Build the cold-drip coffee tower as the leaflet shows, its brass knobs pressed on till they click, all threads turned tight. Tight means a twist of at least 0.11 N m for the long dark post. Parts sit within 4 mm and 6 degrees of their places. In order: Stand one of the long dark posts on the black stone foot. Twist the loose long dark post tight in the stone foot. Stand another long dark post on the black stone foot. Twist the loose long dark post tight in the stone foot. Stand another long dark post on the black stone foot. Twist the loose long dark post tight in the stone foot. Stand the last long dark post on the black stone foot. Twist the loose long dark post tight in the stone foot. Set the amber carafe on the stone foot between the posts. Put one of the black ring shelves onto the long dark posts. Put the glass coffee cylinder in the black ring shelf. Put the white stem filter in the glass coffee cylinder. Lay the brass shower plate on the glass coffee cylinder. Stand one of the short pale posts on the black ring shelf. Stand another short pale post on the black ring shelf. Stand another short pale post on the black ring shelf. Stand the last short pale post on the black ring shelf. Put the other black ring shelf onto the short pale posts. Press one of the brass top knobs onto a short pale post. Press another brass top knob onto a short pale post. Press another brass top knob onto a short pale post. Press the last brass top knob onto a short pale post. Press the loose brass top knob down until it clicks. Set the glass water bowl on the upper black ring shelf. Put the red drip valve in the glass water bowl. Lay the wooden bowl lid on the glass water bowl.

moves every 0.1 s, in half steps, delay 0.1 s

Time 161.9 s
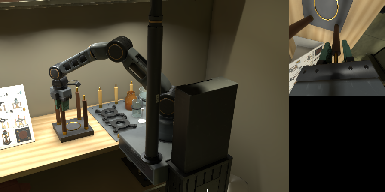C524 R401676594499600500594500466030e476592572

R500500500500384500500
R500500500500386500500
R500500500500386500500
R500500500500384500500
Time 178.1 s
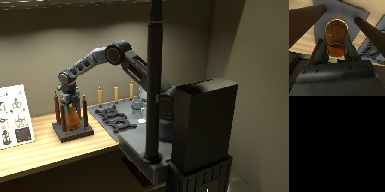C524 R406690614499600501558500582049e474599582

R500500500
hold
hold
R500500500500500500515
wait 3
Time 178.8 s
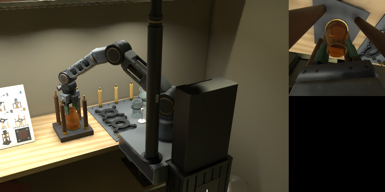C524 R406690614499600501558500582050e474599582

hold
hold
R500494500
R500474500
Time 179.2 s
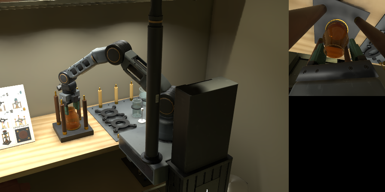C524 R406689614499600500558500582064e474599582

R500452500
R502440500500502500500
R504432501500506500500
R513420506500512500500
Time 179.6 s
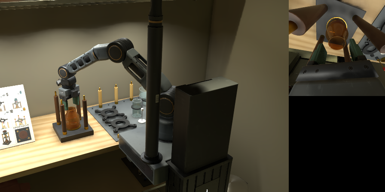C524 R406681614499600501558500581064e476595581

R526420514500514500500
R541448523500516500500
R554488529500516500483
R569526538498514500500
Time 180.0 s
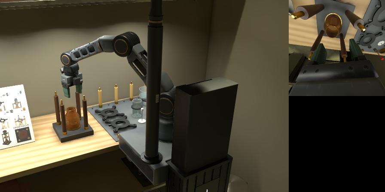C524 R413665618499600501567500574064e485587580

R580554543498514500500
R582570544500514500500
R578576543502512498500
R574578546500512498500
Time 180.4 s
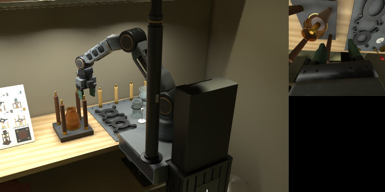C524 R430678627499600500575501566048e491585586

R567582551500512500500
R553582561500514500500
R537582571500514500500
R518578578500514500500
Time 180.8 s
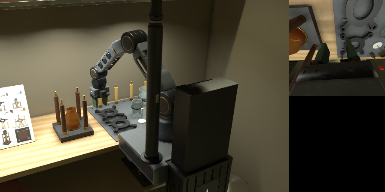C524 R444696640499600500581501558047e490593597

R502568575502512500500
R490548559502508500500
R487530540
R493512519500502500500
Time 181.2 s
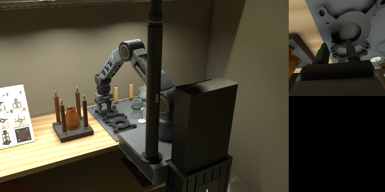C524 R444709655499600500586501552047e487606607

hold
hold
R498498500502500500500
hold
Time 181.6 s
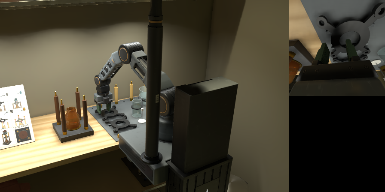C524 R443710656499600500586501551047e487606607

R500500500
R500504500
R500518500500502500500
R500530502
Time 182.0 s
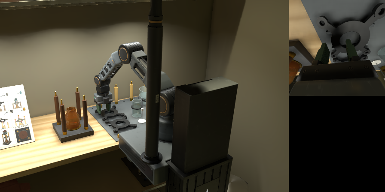C524 R443711656499600501586500551047e486607607

R500528502
R500520500500500500460
R500510498502500500460
R500504498500500500460
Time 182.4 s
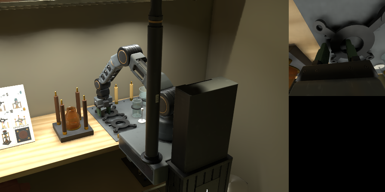C524 R443716656499600501586500550047e485610608

R500500500500500500500
R500500502500500500460
R500500500500500500463
hold
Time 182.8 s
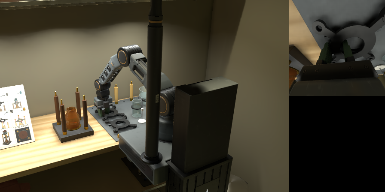C524 R443717656499600501586500550030e485610608

hold
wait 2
R500472500
R500444500
R497422495
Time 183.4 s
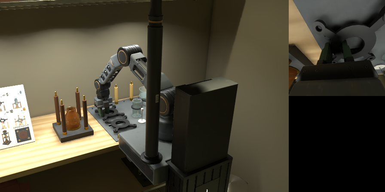C524 R443713656499600501586500550029e486606607

R491410490
R483398481
R474388473
R465388466
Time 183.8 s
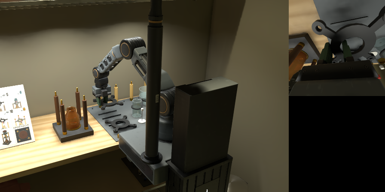C524 R440692653499600501586500550029e490595599

R458392459500502500500
R451400450
R445408442
R435420437
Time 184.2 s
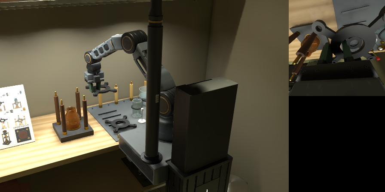C524 R431668643499600501587500550029e491587589

R430432430498502500500
R423452423
R418476418
R418504418
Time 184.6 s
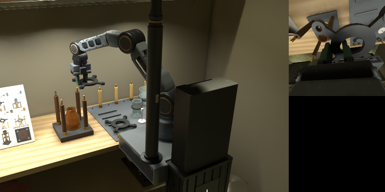C524 R417656628499600501587500549029e487587584

R423522423
R441526442
R462522461
R483514483
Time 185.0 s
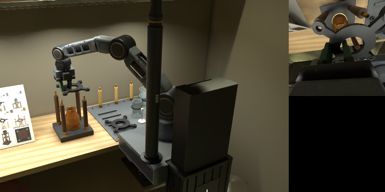C524 R401659612500600500587500549029e478593579

hold
R500500502500502500500
hold
hold
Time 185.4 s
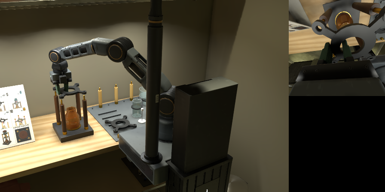C524 R398660609499600500588501548029e476594578

hold
R500502500
R500508500502502500500
R500510500
R500510500
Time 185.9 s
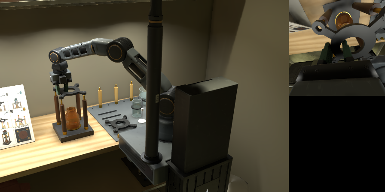C524 R398662609499600501588500547029e476595578

R500510502
R500510502
R502510500
R502510500
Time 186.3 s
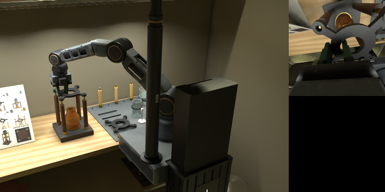C524 R398664609499600501588500547029e475595578

R500510500
R500512500
R502512500
R502510500
